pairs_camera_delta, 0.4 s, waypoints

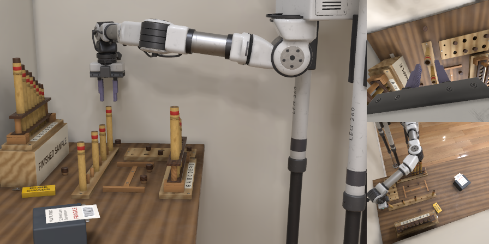R -255 -83 1832, 1 97 25, 100 1 -7, 34. Base. Camera 1308, -1 -97 -24

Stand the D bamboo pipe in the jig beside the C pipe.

position x=-2 y=+42 z=+9 rotation rx=+0.0 ry=-0.1 rz=+0.1 | base forward=+0 left=+0 turn_left=+0.0
